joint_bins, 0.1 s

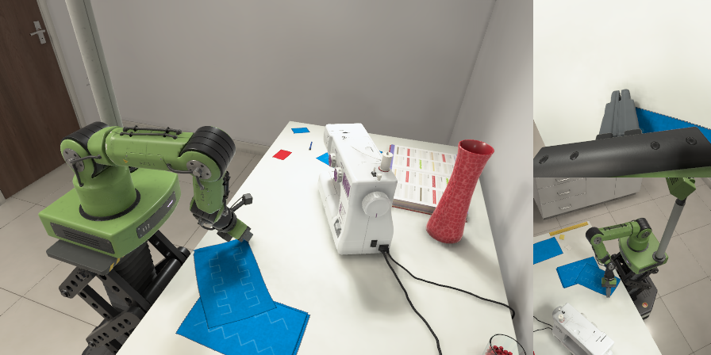R joints 4 74 16 131 -21 -37 102, 319 195 30, 24 52 -82, 91 -41 0, 1. Torso joints 260. Camera 656 -521 788, -29 77 -56, 94 35 0

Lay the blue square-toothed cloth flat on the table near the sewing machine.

118 126 129 121 135 130 147 0 128
